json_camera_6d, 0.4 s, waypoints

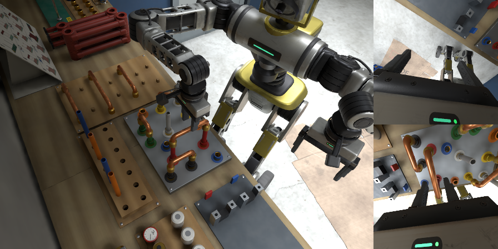R 9 -8 864, -4 59 80, -55 -69 48, 36. L 333 95 739, -4 59 80, -75 -55 37, 110. Base. Camera 1682, 4 -59 -81
{"right": {"position": [0.009, -0.008, 0.864], "rotation": [-0.835, 0.422, -0.352, -0.548, -0.685, 0.479], "gripper": 0.036}, "left": {"position": [0.333, 0.095, 0.739], "rotation": [-0.662, 0.588, -0.464, -0.748, -0.551, 0.370], "gripper": 0.110}, "base": [0.000, 0.000, 0.000]}

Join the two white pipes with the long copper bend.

{"right": {"position": [-0.030, -0.058, 0.883], "rotation": [-0.681, 0.572, -0.458, -0.731, -0.564, 0.383], "gripper": 0.036}, "left": {"position": [0.332, 0.095, 0.739], "rotation": [-0.662, 0.588, -0.464, -0.748, -0.550, 0.371], "gripper": 0.110}, "base": [0.000, 0.000, 0.000]}
